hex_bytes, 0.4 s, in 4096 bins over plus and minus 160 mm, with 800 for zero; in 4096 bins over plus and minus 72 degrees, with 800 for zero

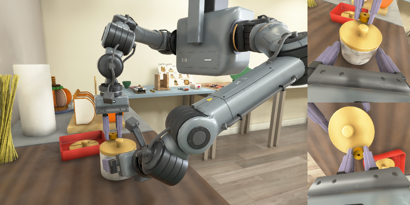R -127 223 575, 0 100 0, -95 0 -32, 27. L -82 268 501, -49 39 78, 84 0 54, 94. Base. Camera 324, 0 21 98, 100 0 0

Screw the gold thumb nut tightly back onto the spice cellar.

7FB8008028027FFD4DFEF800800800800800800000800800800
